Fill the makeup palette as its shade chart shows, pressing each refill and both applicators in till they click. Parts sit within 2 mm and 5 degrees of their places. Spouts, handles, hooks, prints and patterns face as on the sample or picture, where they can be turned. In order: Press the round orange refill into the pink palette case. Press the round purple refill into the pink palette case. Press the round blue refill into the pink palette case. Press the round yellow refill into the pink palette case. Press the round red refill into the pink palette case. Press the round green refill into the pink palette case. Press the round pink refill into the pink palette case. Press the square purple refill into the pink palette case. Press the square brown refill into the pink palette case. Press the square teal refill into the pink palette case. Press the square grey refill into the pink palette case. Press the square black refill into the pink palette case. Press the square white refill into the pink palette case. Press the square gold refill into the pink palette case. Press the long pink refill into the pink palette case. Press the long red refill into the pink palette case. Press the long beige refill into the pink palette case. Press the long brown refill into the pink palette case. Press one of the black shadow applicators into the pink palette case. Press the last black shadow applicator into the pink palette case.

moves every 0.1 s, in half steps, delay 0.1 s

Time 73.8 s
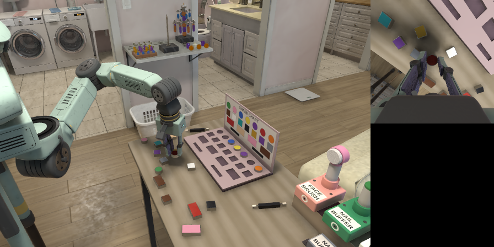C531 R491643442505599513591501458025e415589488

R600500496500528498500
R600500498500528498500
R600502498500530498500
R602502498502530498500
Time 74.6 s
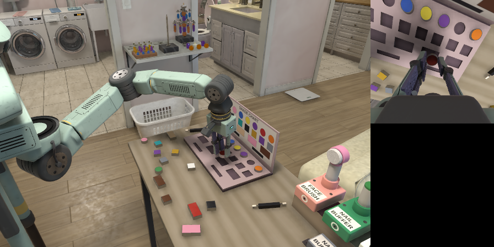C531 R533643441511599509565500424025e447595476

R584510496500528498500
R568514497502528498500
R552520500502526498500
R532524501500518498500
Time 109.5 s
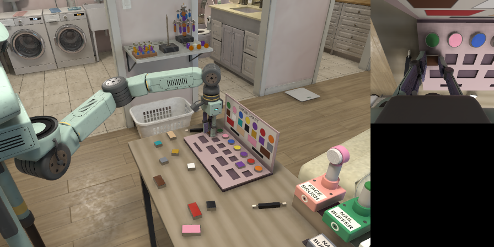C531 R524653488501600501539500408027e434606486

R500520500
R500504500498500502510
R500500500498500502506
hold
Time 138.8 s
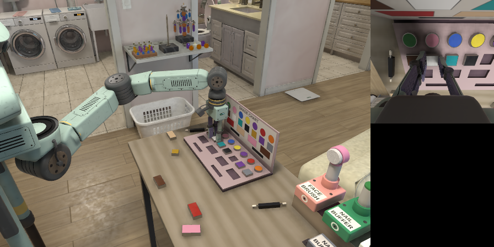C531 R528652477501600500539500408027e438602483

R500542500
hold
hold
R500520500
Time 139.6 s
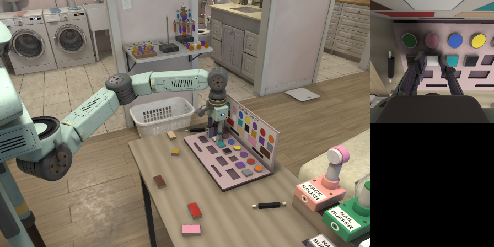C531 R528653477500600500539500408033e438602483

R500496500
R500482500
R498466500
R488458495500506500500
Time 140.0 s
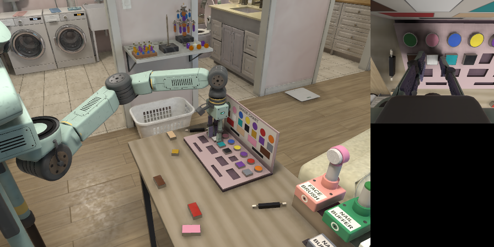C531 R528650477500600500539500408033e439601483

R476462489500512500507
R457476484500518500500
R441490477500522500500
R427500471500522500500
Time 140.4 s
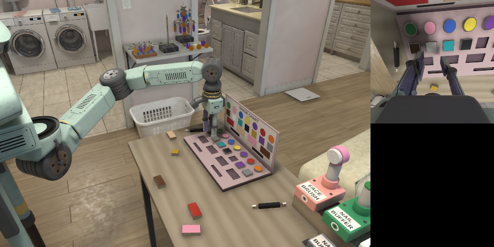C531 R521644475500600500530500405040e434597484

R421502467500522500500
R417504468500522502500
R417506468498522502500e433498519
R421510467498524502500
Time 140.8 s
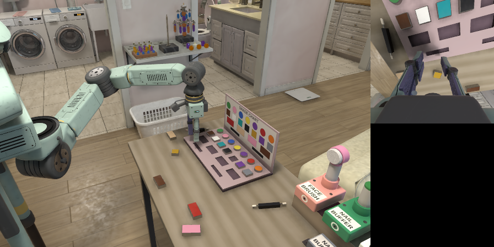C531 R505644468501600501514501401040e420597490

R427514471498524502500
R445520476498522502500
R455524482498520502500
R471524487500514502500
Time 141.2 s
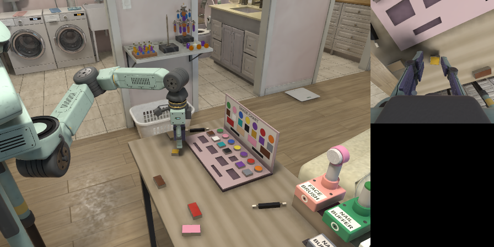C531 R491647462500600500497500400040e407598493

R484522493500510500500
R492516496
hold
R500500500
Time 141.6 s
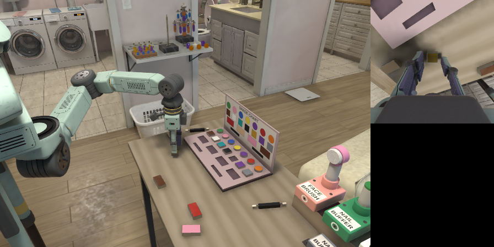C531 R487651461501600500491500400040e404601494

hold
R500502500
R498510500
R498520500500498500500
R498522500
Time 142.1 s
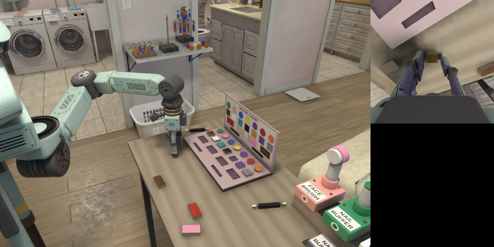C531 R487652461500600500491500400040e404601494

R500516500500500500474
R500508500
R500504500
R500502500
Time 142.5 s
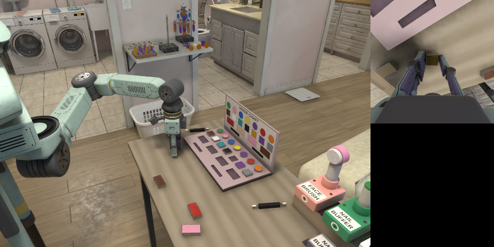C531 R487655461500600500492500400030e403603494

hold
hold
R500484500
R502466500500498500500
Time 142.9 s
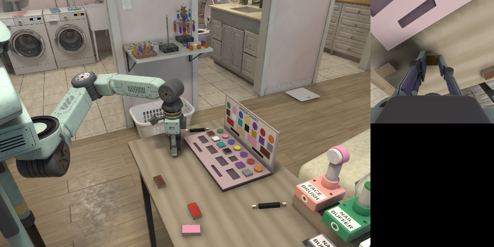C531 R487655461500600500492500400027e403603494

R514456497500494500500
R528458491500490500500
R547464486500486502500
R563472483500484500500
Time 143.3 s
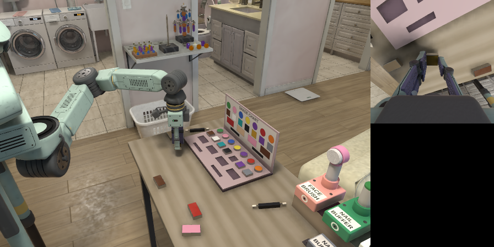C531 R491646460500600500497500400027e407599493

R579484479500482500500
R589494476500480498500
R593500474500480498500
R593500476502480498500
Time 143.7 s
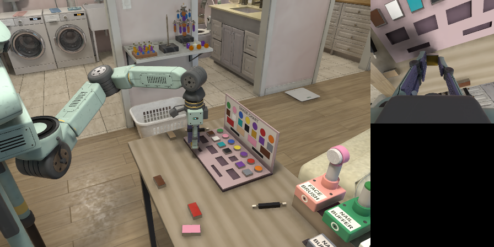C531 R508643455499600499511500401027e423595488

R593500474502480498500
R593502474500482498500
R585506476500482498500
R573510481502482498500
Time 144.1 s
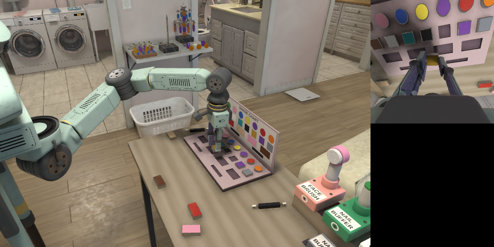C531 R528643450499600499524499403027e441595480

R561516485502482498500
R548522488500484498500
R530524493500488500500
R518522495500492500500
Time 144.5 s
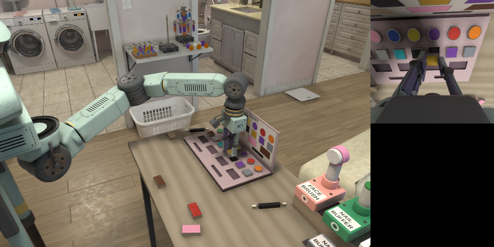C531 R540647447499600500536500407027e453597472

R508514498
R502506500500498498500
hold
hold
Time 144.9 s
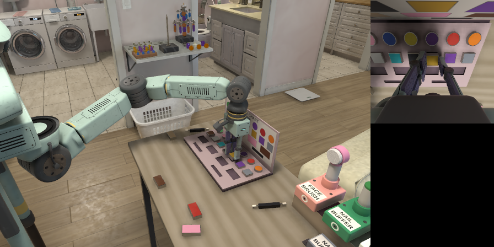C531 R541649446500600500539500408027e455598471

R500500500
hold
R500502500
R500506500
R500510500
R500510500
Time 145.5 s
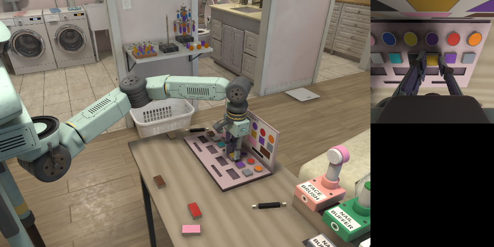C531 R541650446500600500539500408027e455599471

R500510500
R500512500
R500516500
R500518500
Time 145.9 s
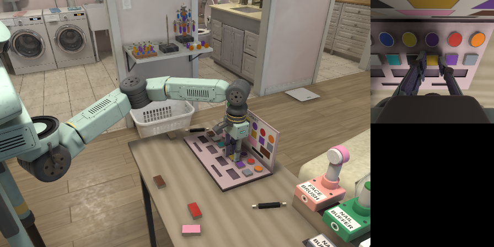C531 R541652446500600500539500408027e454600471

R500528500
R500536500500500502500
R500540500
R500540500
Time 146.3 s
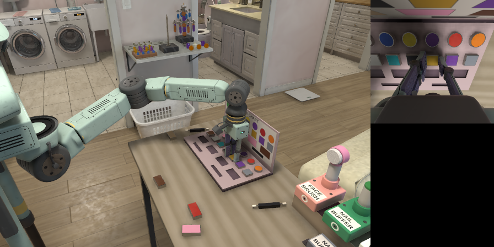C531 R541652446501600500539500408027e454600471

hold
hold
R500520500
R500504500498500502510
R500500500498500502506
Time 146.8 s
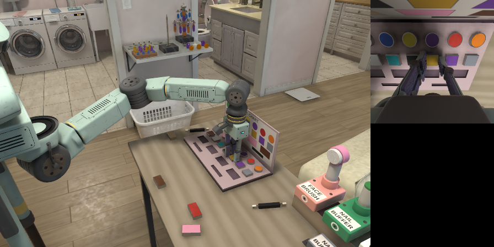C531 R541652446500600500539500408027e455600471

hold
hold
R500496500
R500482500
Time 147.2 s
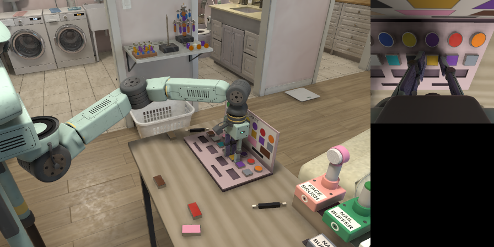C531 R541652446500600500539500408033e455600471

R500466498502498500500
R493458486502492500500
R485462473500482500531
R476474455500474500500
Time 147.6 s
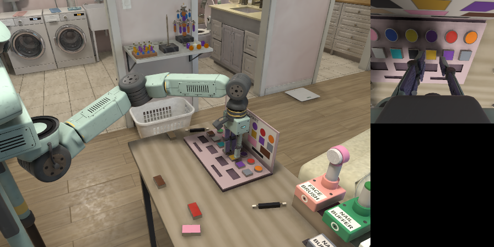C531 R541647445500600500541500409033e454597470

R465488437500466500500e488474501
R457498422500464500500
R452500410500464500500
R452500406498464500500
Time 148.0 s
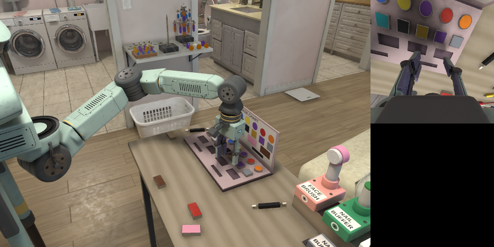C531 R532643430500600501563500423057e452591470

R450500404498464502500
R450502408498464502500e512504491
R450500406498464500500e516508489
R450500408500464500500
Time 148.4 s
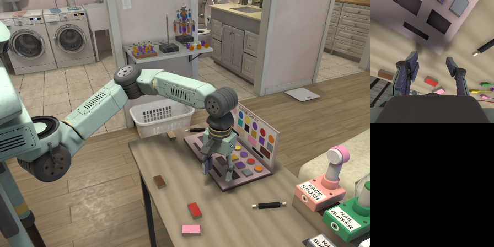C531 R522643410500600500581500442064e452589469

R450500406500464502500e523498477
R450504408498464502500e529510477
R450510408498464500500e529504471
R454514414500464500500e529500469
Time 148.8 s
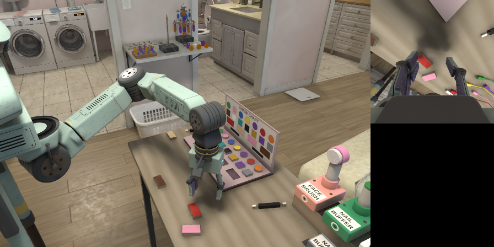C531 R512643393500600500593500462064e457589464

R457516424500464500500e535518468
R467520439498466500500e529518475
R476524455498470502500e519506477
R483522469500476502500e511498484
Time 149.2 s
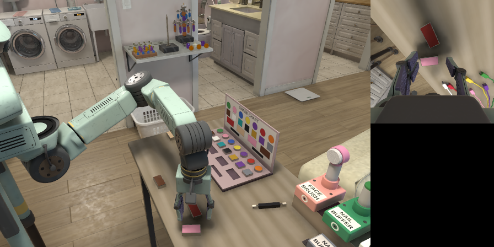C531 R503647376500600500599500490064e463591458

R489522480500484500500e508504492
hold
R500506500
R500500500
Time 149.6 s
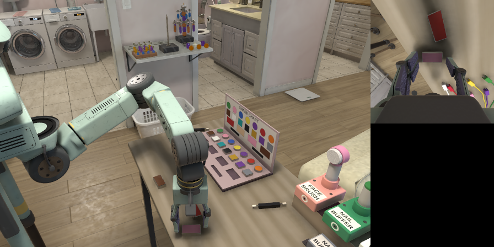C531 R501651372500600500600500499064e465591455

hold
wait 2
R502512500
R502522500500498500500
R500522500
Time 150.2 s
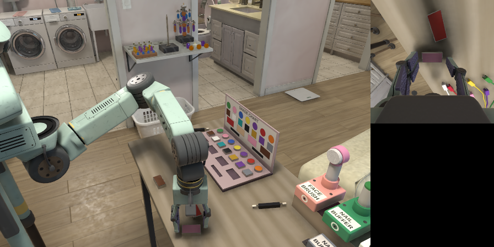C531 R501652372500600500600500499064e465591455

R500516500500500500474
hold
R500504500
hold
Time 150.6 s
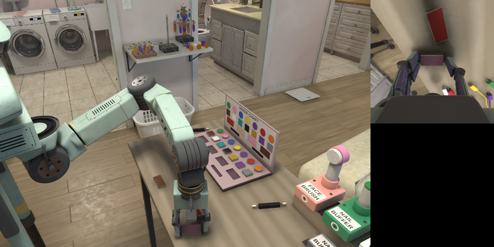C531 R501655372500600500600500500058e466593455

hold
hold
hold
R500484500
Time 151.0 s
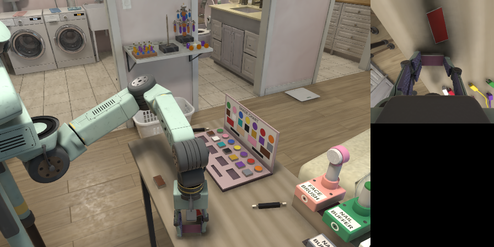C531 R501655372500600500600500500051e466593455

R500466502
R505456514500508500500
R511458526500518500500
R520464545500528500500
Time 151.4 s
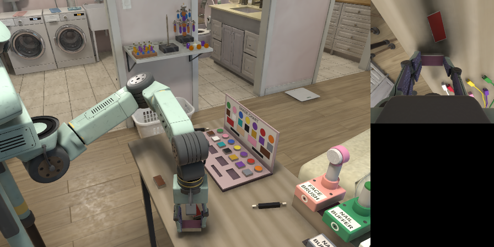C531 R502650373500600500600500498051e465591456

R525474559500534500500
R531482577500536500500
R536492585500534500500
R536498589500534500500
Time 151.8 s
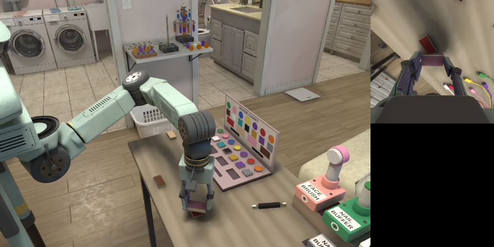C531 R507643385500600500597500474051e460592463

R538500592500536500500
R538500590500538500500
R538500590502538500500
R536500589502536500500
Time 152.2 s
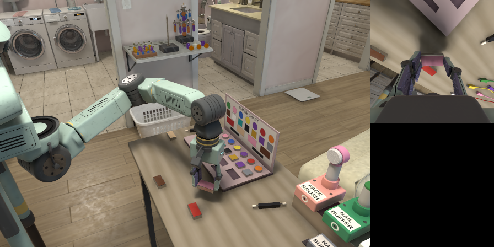C531 R514643402500600499589500454051e454597471

R536500589502534500500
R536500589500536500500
R536502587500536498500e481490513
R534506583502536498500e482484509
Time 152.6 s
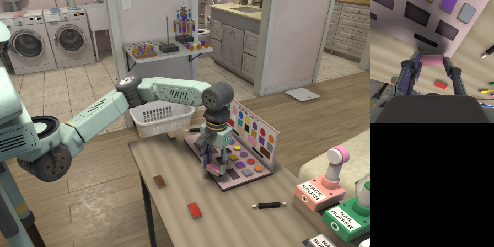C531 R522643423499600499571500430051e450601475

R529508573502536498500e490496506
R525516559500536500500
R520522545500532500500
R513524529502522498500
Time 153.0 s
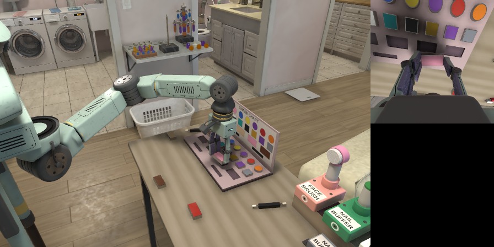C531 R528645439499600499550500414051e448600477

R507522518502514498500
R502514508500508500500
hold
hold
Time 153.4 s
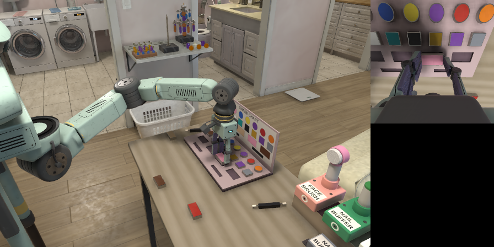C531 R530650444500600500539500408050e448603478

hold
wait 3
R500502500
R500506500
R500508500
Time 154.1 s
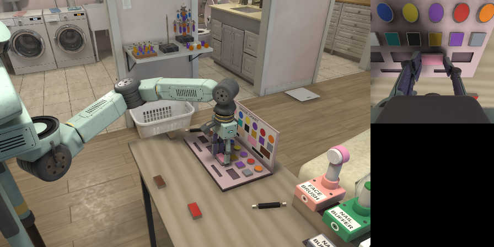C531 R530650443500600500539500408050e448603477

R500510500
R500512500
R500516500
R500522500
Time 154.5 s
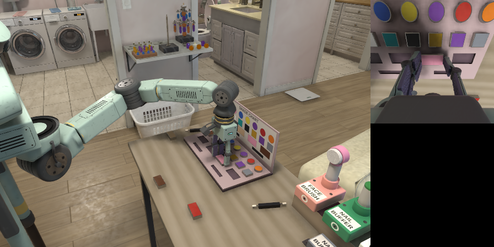C531 R530651443500600500539500408050e448604478

R500530500
R500538500
R500540500
hold
